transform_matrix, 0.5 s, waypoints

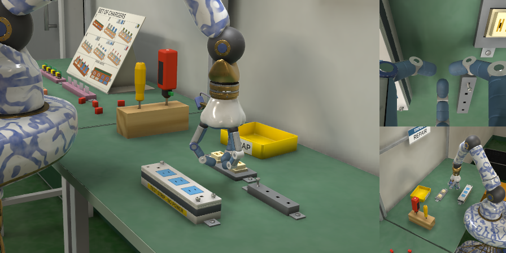R 291 -375 53, 0 0 -100, 58 -82 0, 20, tips 0 -18 133, 16 9 133, -15 9 133. Base. Camera -674 -937 467, 80 53 -28, 56 -83 3
matrix: 0.815 0.579 0.003 0.291 0.579 -0.815 0.001 -0.375 0.003 0.001 -1.000 0.053; gripper: 0.020; thumb: 0.000 -0.018 0.133; index: 0.016 0.009 0.133; middle: -0.015 0.009 0.133
base: 0.000 0.000 0.000

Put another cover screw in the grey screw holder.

matrix: 0.815 0.579 0.000 0.250 0.579 -0.815 0.008 -0.254 0.004 -0.007 -1.000 0.058; thumb: 0.000 -0.017 0.133; index: 0.016 0.008 0.133; middle: -0.016 0.009 0.133
